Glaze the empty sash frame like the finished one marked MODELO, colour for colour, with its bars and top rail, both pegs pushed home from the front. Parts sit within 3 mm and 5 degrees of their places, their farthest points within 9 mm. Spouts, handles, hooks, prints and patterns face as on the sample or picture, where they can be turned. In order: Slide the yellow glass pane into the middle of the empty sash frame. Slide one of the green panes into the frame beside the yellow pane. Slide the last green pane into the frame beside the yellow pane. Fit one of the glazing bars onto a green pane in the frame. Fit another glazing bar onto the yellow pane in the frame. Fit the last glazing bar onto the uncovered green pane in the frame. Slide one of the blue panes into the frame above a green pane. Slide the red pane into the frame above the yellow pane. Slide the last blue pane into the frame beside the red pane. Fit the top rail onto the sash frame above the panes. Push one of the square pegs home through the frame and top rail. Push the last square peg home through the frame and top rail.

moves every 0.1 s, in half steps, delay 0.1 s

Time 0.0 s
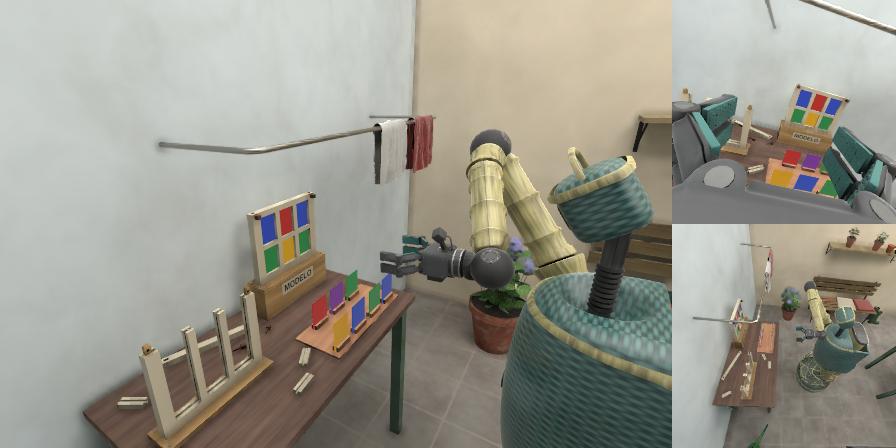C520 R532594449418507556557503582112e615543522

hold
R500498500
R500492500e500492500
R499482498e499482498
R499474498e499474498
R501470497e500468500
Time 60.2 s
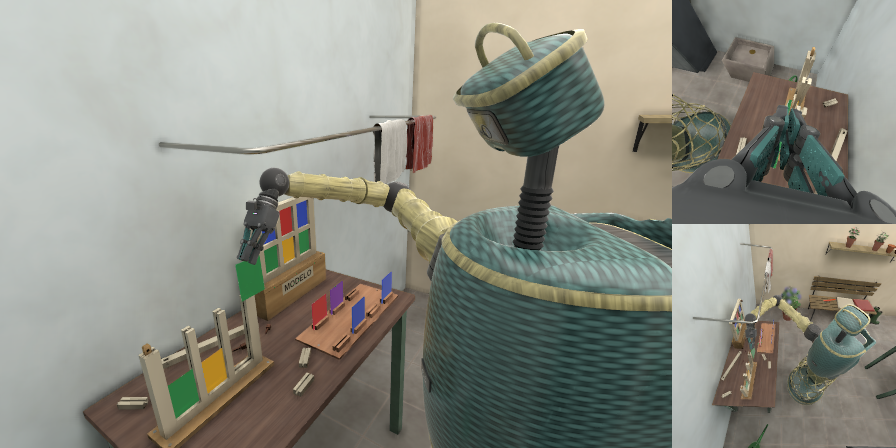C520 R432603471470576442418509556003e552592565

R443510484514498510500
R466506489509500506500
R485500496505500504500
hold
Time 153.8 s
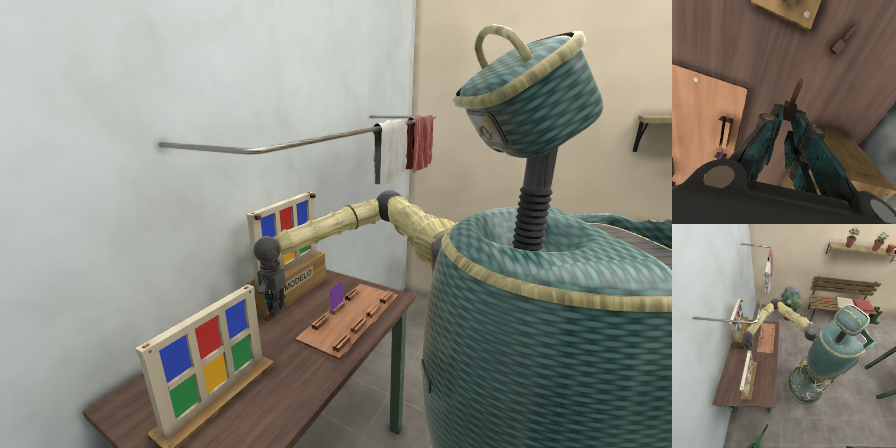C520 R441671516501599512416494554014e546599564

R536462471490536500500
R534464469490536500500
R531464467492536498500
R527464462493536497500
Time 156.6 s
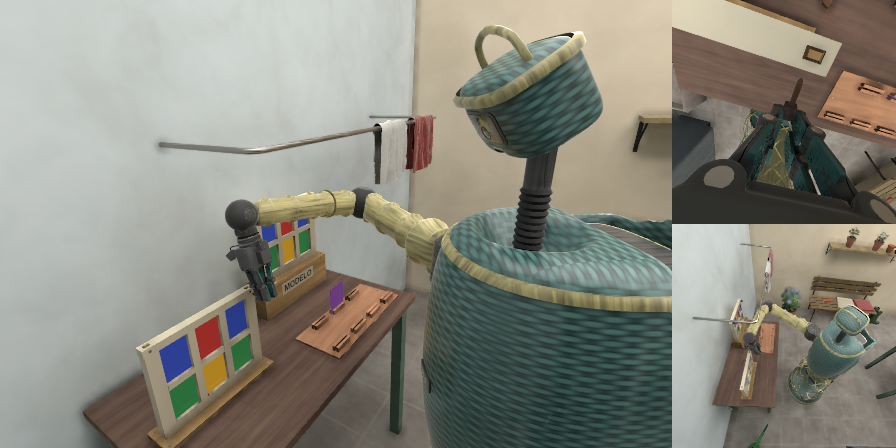C520 R445630467520597486556500583014e520593557

hold
R497498502
R493498505
R493496505
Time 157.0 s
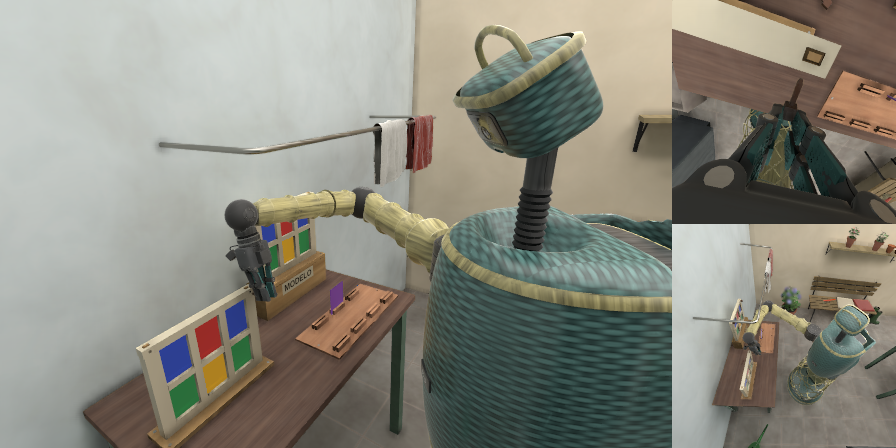C520 R445630468520597486556500583014e520593557

R495496503
R495498503
R493500505
R492500506
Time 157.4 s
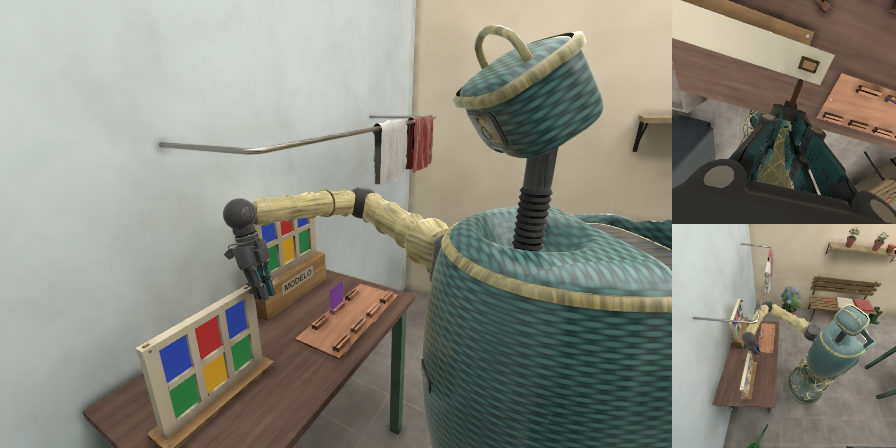C520 R443630469520597486556500583014e520593557

R491500504
R492498503
R493498505
hold
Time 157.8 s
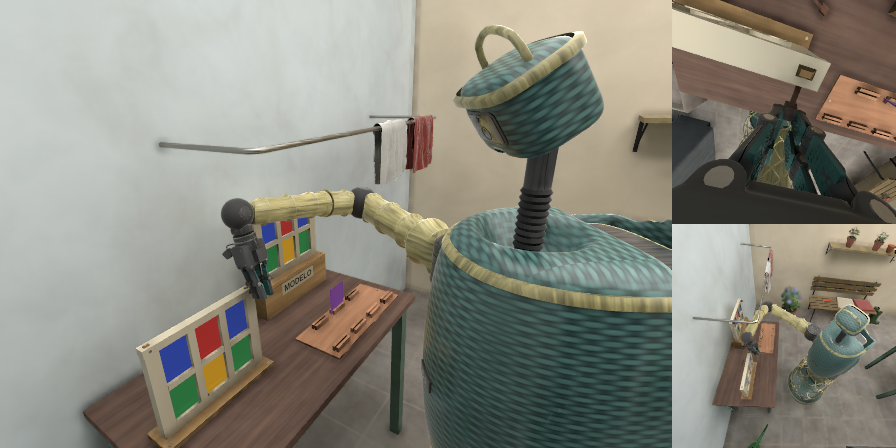C520 R442630470521597486556500583014e519593556

hold
hold
R492500503
R489500505
R487498509
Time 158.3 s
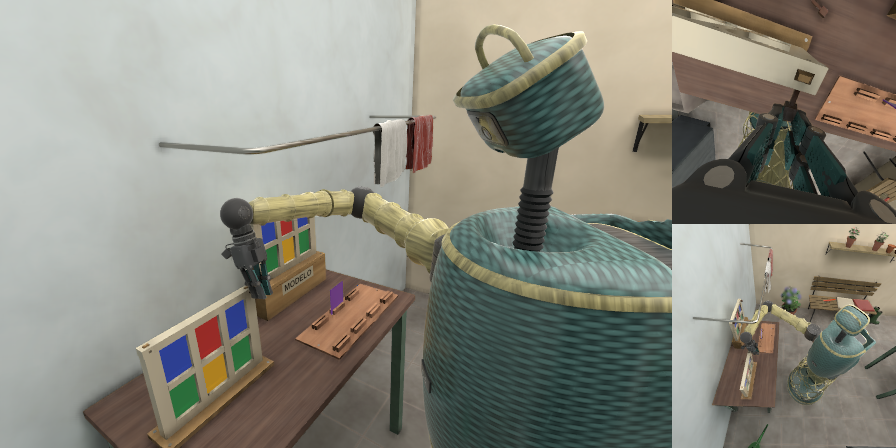C520 R441630471521597486556500583014e519593556

R484498511
R482500512e493506497
R480500514e493506497
R484500509e493504497
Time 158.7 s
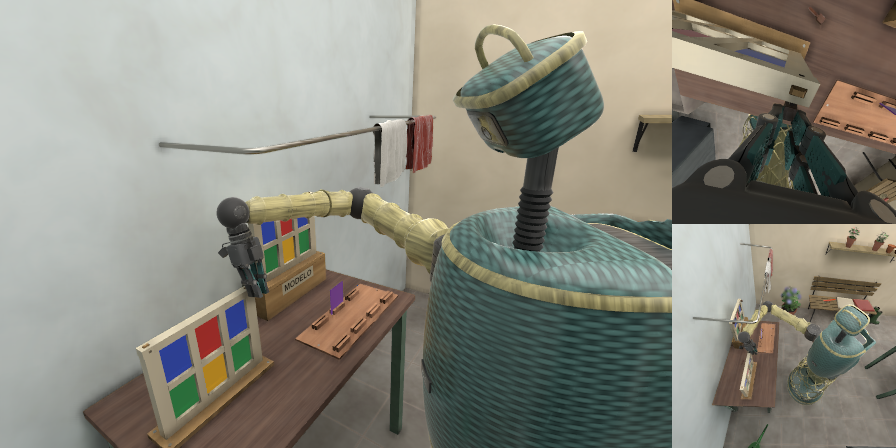C520 R437630473521597486556500583014e518594556

R489498505
R493498505
hold
hold
R495500503
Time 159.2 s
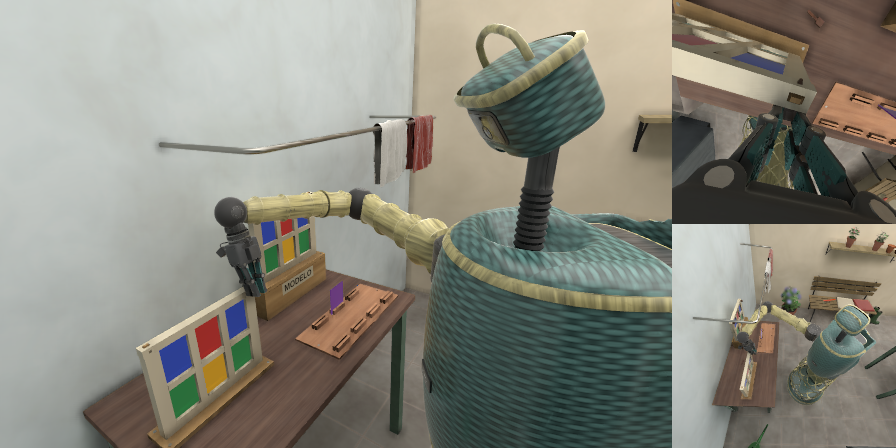C520 R436630474521597486556500583014e517594556

R498500501
R502500499
R503498498
hold
